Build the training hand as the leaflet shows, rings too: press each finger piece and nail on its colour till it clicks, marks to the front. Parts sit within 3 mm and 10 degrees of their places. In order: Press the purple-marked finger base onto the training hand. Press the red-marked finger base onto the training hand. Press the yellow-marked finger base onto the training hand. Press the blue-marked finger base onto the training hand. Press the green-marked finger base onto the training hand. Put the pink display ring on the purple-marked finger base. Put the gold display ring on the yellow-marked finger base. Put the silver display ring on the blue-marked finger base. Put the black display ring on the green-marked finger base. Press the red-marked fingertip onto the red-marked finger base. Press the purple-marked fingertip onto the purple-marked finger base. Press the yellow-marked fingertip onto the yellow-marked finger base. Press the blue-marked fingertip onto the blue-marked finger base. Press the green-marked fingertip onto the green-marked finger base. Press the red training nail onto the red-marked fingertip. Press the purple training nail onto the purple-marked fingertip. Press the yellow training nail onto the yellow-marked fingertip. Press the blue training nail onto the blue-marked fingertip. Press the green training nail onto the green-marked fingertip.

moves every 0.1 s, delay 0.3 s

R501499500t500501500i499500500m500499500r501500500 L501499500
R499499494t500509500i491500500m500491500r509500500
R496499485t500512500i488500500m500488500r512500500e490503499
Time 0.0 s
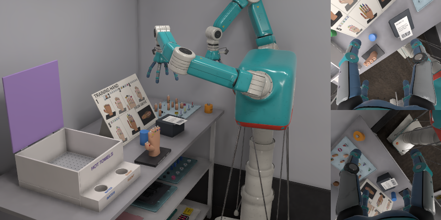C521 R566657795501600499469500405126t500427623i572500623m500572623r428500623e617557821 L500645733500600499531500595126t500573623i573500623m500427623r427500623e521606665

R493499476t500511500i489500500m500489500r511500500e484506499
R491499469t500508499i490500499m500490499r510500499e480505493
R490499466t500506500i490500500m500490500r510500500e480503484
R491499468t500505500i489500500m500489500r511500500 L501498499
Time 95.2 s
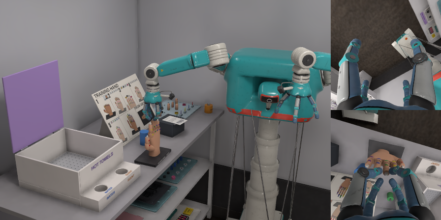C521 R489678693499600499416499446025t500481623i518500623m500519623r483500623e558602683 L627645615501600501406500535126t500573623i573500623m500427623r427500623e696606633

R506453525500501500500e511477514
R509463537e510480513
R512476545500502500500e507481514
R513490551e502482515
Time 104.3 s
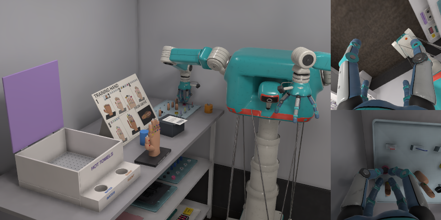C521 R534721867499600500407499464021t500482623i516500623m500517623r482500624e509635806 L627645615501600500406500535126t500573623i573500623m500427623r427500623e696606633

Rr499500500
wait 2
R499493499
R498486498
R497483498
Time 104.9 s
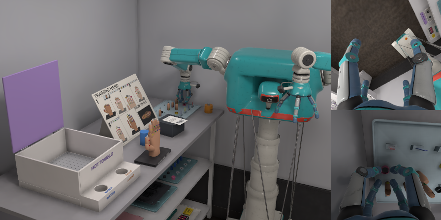C521 R534721867499600500407499464031t500478623i522500623m500522623r477500623e509635806 L627645615501600500406500535126t500573623i573500623m500427623r427500623e696606633

R497483498
R498486498
R498490499
hold
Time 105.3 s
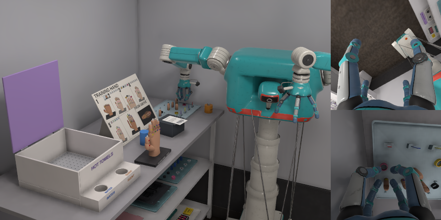C521 R533716866499600500407499464031t500478623i522500623m500522623r477500623e508632805 L627645615501600500406500535126t500573623i573500623m500427623r427500623e696606633

R500498500
R500499500
hold
hold
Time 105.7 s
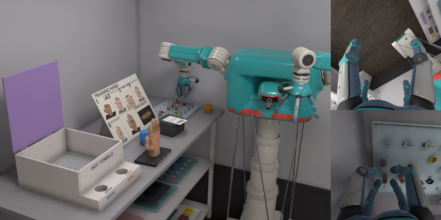C521 R532712865499600500407500464031t500478623i522500623m500522623r477500623e506629804 L627645615501600500406500535126t500573623i573500623m500427623r427500623e696606633

R503505503
R506512506
R506517505500500499500
R504520503e504517502
R501521501
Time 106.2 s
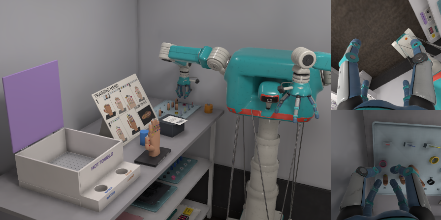C521 R533714866499600500407499464031t500478623i522500623m500522623r477500623e507630804 L627645615501600500406500535126t500573623i573500623m500427623r427500623e696606633

R500520500
R500515500
R500510500
hold
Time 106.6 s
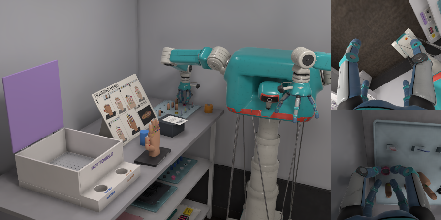C521 R534723867500600500407500464031t500478623i522500623m500522623r477500623e509637806 L627645615501600500406500535126t500573623i573500623m500427623r427500623e696606633

hold
hold
hold
hold
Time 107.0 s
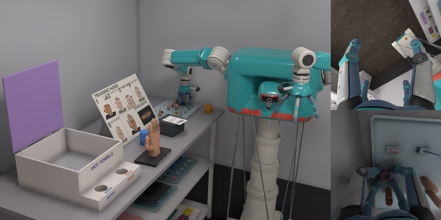C521 R534726867500600500407500464030t500478623i522500623m500522623r477500623e510640807 L627645615501600500406500535126t500573623i573500623m500427623r427500623e696606633

Rt500505500i495500500m500494500r505500500
hold
R500500500t500505500i495500500r505500500
Rt500506500i495500500m500494500r505500500
Rt500506500i495500500m500494500r505500500
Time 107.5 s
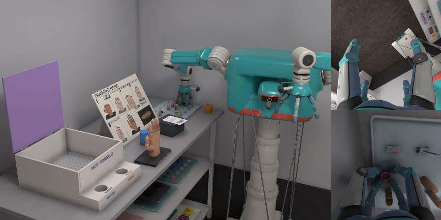C521 R534726867500600501407501464028t500479623i520500623m500520624r479500623e510640807 L627645615501600500406500535126t500573623i573500623m500427623r427500623e696606633

Ri495500500m500496500r505500500
Rt500504498i497500498m500496497r503500498
Rm500496497r503500498
R499500500i497500498
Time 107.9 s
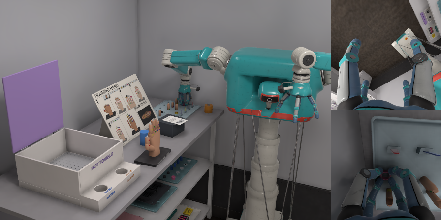C521 R534726867501600501407501464019t500483625i516500624m500516625r483500624e510640807 L627645615501600500406500535126t500573623i573500623m500427623r427500623e696606633

R499496500
R500491500
R501486501
R501486501
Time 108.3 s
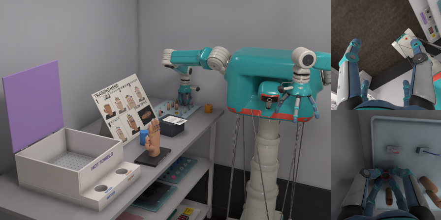C521 R534726867500600500407500464019t500483624i516500623m500516623r483500623e510640807 L627645615501600500406500535126t500573623i573500623m500427623r427500623e696606633

R500489500
R500493500
hold
hold
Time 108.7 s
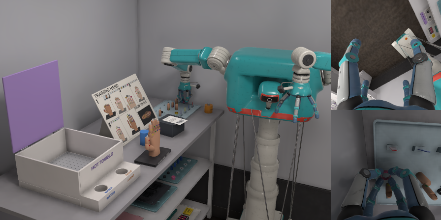C521 R534721867500600500407500464019t500483624i516500623m500516623r484500623e509637806 L627645615501600500406500535126t500573623i573500623m500427623r427500623e696606633

hold
R500492501
R500484500
R497476498
R493472493e490485490
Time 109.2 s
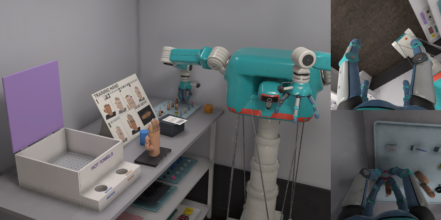C521 R534720867500600500407500464019t500483624i516500623m500516623r484500623e509636806 L627645615501600500406500535126t500573623i573500623m500427623r427500623e696606633

R482474483e486476482
R473480471
R473482462
R479484456
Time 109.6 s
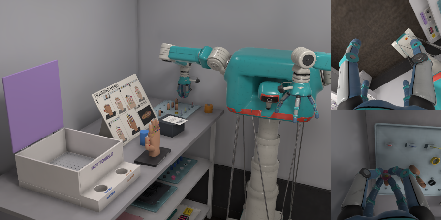C521 R532711866500600501407500464019t500483624i516500623m500516623r484500623e506630803 L627645615501600500406500535126t500573623i573500623m500427623r427500623e696606633

R483484453
R486485452
R488486452e502462469
R489486451e502468465
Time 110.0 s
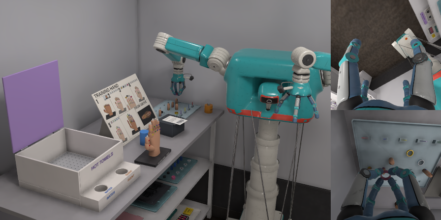C521 R522704850500600501407500464019t500483624i516500623m500516623r484500623e500612791 L627645615501600500406500535126t500573623i573500623m500427623r427500623e696606633

R490487450
R491487449
R491487450
R491487451
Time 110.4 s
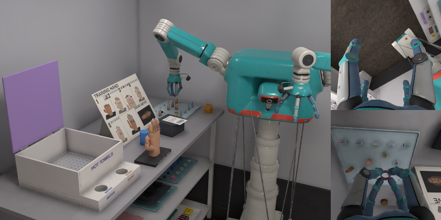C521 R516698828500600501407500464019t500483624i516500623m500516623r484500623e501595777 L627645615501600500406500535126t500573623i573500623m500427623r427500623e696607633

R491487451
R491487450
R491486450499500499500
R492487450
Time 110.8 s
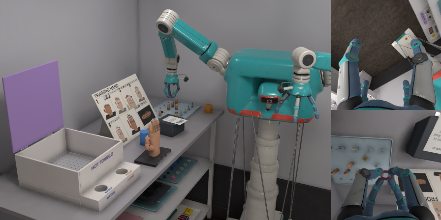C521 R512693809500600501407500464019t500483624i516500623m500516623r484500623e507581762 L627645615501600500406500535126t500573623i573500623m500427623r427500623e696607633

R491487450
R491486450
R491486450e528495455
R491487450e530498457
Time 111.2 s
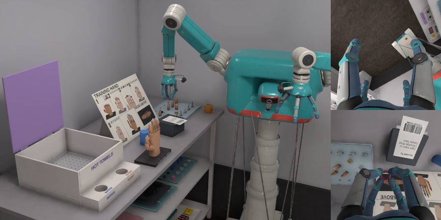C521 R508687784501600501407501464019t500483624i516500623m500516623r484500623e515573743 L627645615501600500406500535126t500573623i573500623m500427623r427500623e696607633

R491487451e532502457
R492487450e534506459
R492487450e534508464
R492487450e534509468
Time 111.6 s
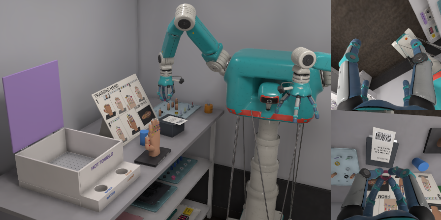C521 R504682762500600501407500464019t500483624i516500623m500516623r484500623e527571723 L627645615501600500406500535126t500573623i573500623m500427623r427500623e696606633

R492487450e531510473
R491486450499500499500e528511478
R491486451e525511481
R491488452e521512483
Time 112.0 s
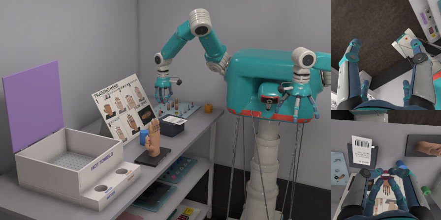C521 R500677739500600501407500464019t500483624i516500623m500516623r484500623e543575706 L627645615501600500406500535126t500573623i573500623m500427623r427500623e696607633

R492494454
R493502459e511525479
R495513473e506534476
R498522488e500531481
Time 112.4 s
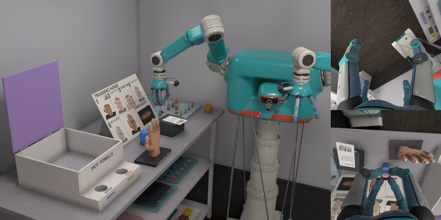C521 R497672720501600501407501464019t500483624i516500623m500516623r484500623e555580697 L627645615501600500406500535126t500573623i573500623m500427623r427500623e696607633

R500520497e497521489
R500513501e497513493
R500506502
hold
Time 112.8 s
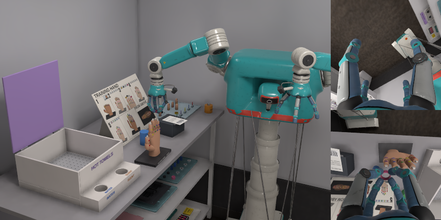C521 R494677704500600500407501464019t500483624i516500623m500516623r484500623e558593688 L627645615501600501406500535126t500573623i573500623m500427623r427500623e696607633

hold
hold
hold
hold
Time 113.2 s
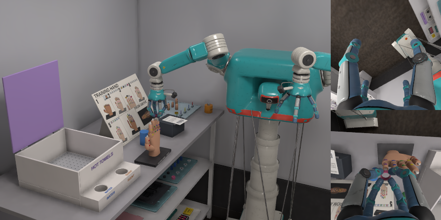C521 R494681704500600500407500464019t500483624i516500623m500516623r484500623e557596686 L627645615501600500406500535126t500573623i573500623m500427623r427500623e696606633

hold
hold
R500498501
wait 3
R501499501
R501501501
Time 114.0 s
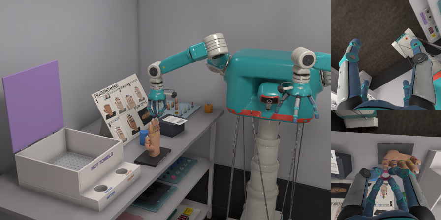C521 R494681704500600500407500464019t500483624i516500623m500516623r484500623e557596686 L627645615501600500406500535126t500573623i573500623m500427623r427500623e696606633

R501502501
R501502501500500499500
R501503501
R501504501e500508497
R501504501e501512495
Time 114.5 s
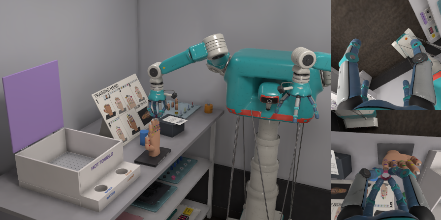C521 R494682704500600500407500464019t500483624i516500623m500516623r484500623e557596686 L627645615501600500406500535126t500573623i573500623m500427623r427500623e696606633

R500503501e502512494
R500503501e501509496
R500504501
R501504501
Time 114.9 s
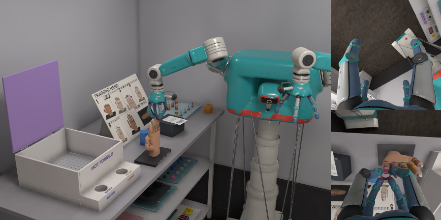C521 R494684704501600500407501464019t500483624i516500623m500516623r484500623e557599684 L627645615501600501406500535126t500573623i573500623m500427623r427500623e696607633

R501504500
R500504501
R500504501
R500504501
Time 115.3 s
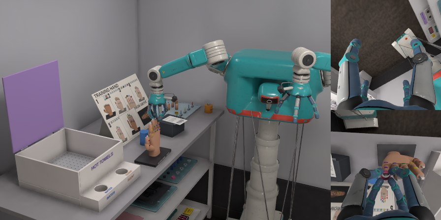C521 R494686704501600500407501464019t500483624i516500623m500516623r484500623e557602683 L627645615501600500406500535126t500573623i573500623m500427623r427500623e696607633

R501504501e500508497
R501504501e501510496
R500503500e503512495
R500503501e502511496
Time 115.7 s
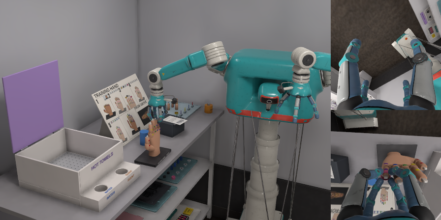C521 R494689704501600500407501464019t500483624i516500623m500516623r484500623e556604683 L627645615501600500406500535126t500573623i573500623m500427623r427500623e696607633

R500504501e499507498
R500504501e499503499
R500504501
R501504501
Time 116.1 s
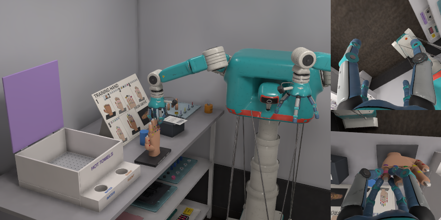C521 R494691704501600500407501464019t500483624i516500623m500516623r484500623e557608681 L627645615501600501406500535126t500573623i573500623m500427623r427500623e696607633

R501504501
R501504501
R500504501
R500502501
